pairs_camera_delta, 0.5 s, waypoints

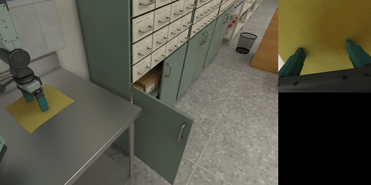R -437 46 769, -2 77 64, -84 -35 40, 94. Camera 1407, 2 -77 -63

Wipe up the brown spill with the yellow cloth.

position x=+39 y=-9 z=+15 rotation rx=-0.2 ry=-0.2 rz=+0.1
